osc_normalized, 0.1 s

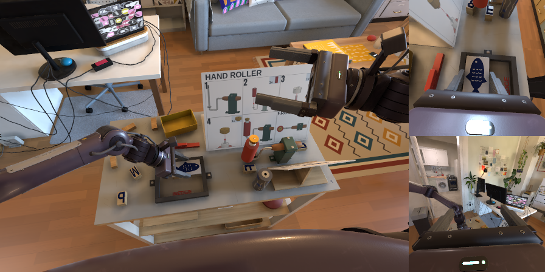R 405 -173 450, 48 87 -7, 87 -47 13, 110. L 438 14 35, 0 -63 -77, -100 0 0, 57. Base. Head -8 56. Camera 124 -10 692, 55 -8 -83, -14 -99 0

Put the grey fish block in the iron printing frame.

[0.003, -0.002, -0.001, 0.000, 0.000, 0.000, -1.00, 0.000, 0.000, 0.000, 0.000, 0.000, 0.000, -0.31, 0.000, 0.000, 0.000, 0.000, 0.000]
